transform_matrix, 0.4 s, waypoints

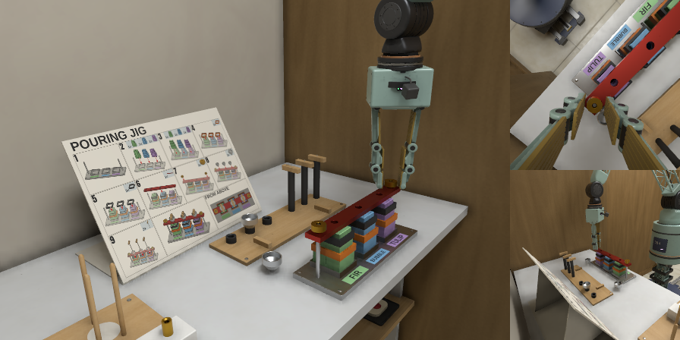R 704 -130 134, 0 0 -100, 82 58 0, 36. Camera 323 697 456, 66 -68 -32, -72 -69 -3
matrix: -0.578 0.816 0.000 0.704 0.816 0.578 0.000 -0.130 0.000 0.000 -1.000 0.134; gripper: 0.036

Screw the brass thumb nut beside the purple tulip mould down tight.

matrix: -0.910 0.414 0.000 0.703 0.414 0.910 0.000 -0.130 0.000 0.000 -1.000 0.134; gripper: 0.015
